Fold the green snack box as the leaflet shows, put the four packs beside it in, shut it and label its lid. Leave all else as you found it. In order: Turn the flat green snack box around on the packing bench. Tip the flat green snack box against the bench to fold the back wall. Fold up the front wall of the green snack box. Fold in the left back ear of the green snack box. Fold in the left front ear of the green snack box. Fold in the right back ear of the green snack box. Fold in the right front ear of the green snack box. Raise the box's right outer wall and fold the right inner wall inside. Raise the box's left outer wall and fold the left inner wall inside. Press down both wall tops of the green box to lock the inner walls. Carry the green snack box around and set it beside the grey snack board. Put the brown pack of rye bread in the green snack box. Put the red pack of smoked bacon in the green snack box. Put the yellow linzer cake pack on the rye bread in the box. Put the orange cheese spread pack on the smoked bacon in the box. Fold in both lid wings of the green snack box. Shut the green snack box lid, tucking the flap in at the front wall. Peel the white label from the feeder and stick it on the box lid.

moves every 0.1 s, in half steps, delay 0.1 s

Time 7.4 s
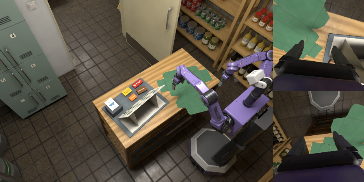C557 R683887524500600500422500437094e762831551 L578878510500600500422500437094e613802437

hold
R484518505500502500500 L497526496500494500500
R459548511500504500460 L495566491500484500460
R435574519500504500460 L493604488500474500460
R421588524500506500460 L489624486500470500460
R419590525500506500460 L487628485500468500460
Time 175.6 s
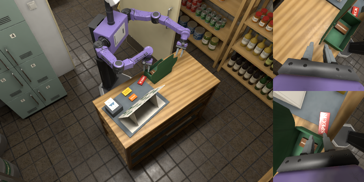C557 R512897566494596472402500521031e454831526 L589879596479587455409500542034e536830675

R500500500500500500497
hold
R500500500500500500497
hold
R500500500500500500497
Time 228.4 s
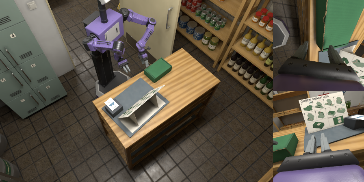C557 R465898564549508413413500451019e452820571 L507905590520591465545459421068e527860690

B455503440
B464502451
B475501467
R505502498 L505502498 B488501485
R510502498 L509504500
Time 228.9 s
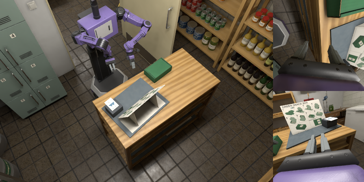C557 R433898569532508406405500468019e418820579 L478905586514591462530459414068e515860679

hold
hold
hold
hold
R493486483502492505500 L524474505503510495500 B500500500
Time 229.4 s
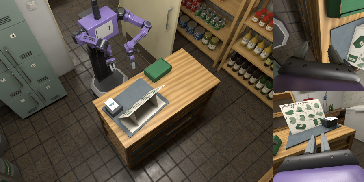C557 R434898568532508406405500467019e418820579 L479905586514591462530459414068e515860679

R494476463505484513500 L558454509505520489464
R490478448507476521500 L592448512508530484500
R484490446509470527525 L606458516510536480500
R483502449507466530500 L614470518511538477500
R485506454505464531500 L617474520511540477500
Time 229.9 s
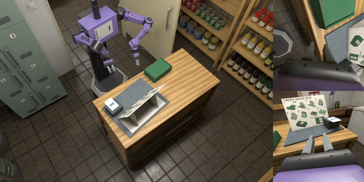C557 R432895560544517412412490454043e408814568 L494898588516592463511461408032e518853684

R487510454503464530500 L620476519511540477500
R486510451500466531500 L620476519511540477500
R486510446498466530500 L620476519511540477500
R484508443494466530500 L620476519512540475500
R484506443492464530500 L620476519512540475500
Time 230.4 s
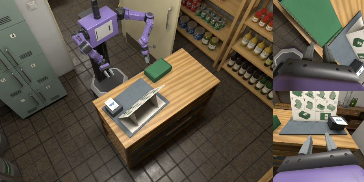C557 R430897549560529425430472434044e388806557 L519893592521591466478470407032e521845693

R484504441489464530500 L619476521511542477500e502486523
R484502441488466530500 L619476521511542477500
R484500441486466529500 L619478521511542477500
R483500440482466527500 L620476519511540477500
R483500440480466526500 L620476519511540477500
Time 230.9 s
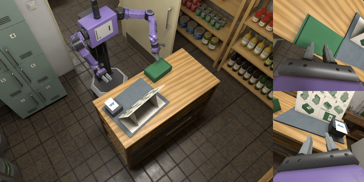C557 R426898537570537439457454422044e376796557 L545888596526590466447484417032e522841698

R483500440478466522500 L620476519511540474500
R483500440476466522500 L614478518510538476500
R484498441475466519500e500496504 L581484513508528484500
R485498439473466518500 L543490508
R485500439472466515500 L513496502502506496500
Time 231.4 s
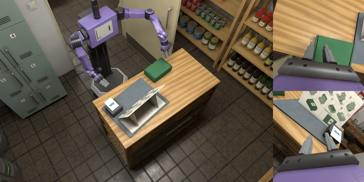C557 R422897523578540452488435425044e373792559 L567884599531589465426499433032e522838697

R484502441471466513500
R484502447471466510500
R487502454470466507500
R488502452469466505500
R488504447468466502500
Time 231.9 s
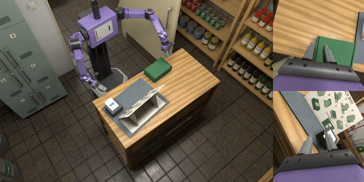C557 R420898513585538463509421439044e372795556 L568883599531588465425500434032e522838697

R488504443468466498500
R486506442469466496500
R484508441470466494500
R485508439469466491500
R487508440470466489500
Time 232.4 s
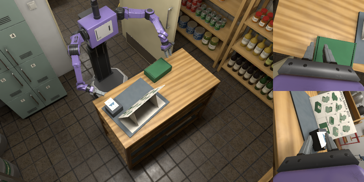C557 R417899500594528480520408465044e366809548 L567883599531588465425500434032e522838697

R488506443472468489500
R488504461482478491500
R493502479
R498500495496496498500
hold
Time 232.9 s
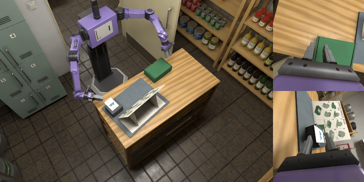C557 R415900492597521492519404480044e363820545 L567883599531588465425500434032e522838697

hold
hold
R513504495
R528508494
R540510491
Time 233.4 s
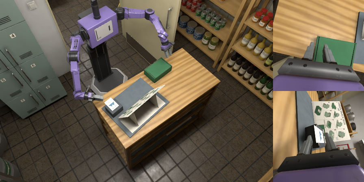C557 R417901492597521492519404480044e364821545 L567883599531588465425500434032e522838697

R545510491
R545510491
R542510492
R529508494
hold
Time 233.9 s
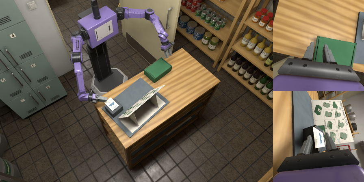C557 R426903490597521492519404480044e369824545 L568884599531588465425500434032e522838697

hold
hold
R500498500500500500460
R500498500500500500460
R501498498500500500474
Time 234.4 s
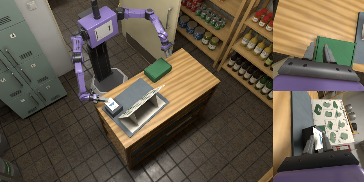C557 R426903490597521492519404480011e369825545 L567883599531588465425500434032e522838697

R502498496
R501498498
R491486509
R480464522
R467438540
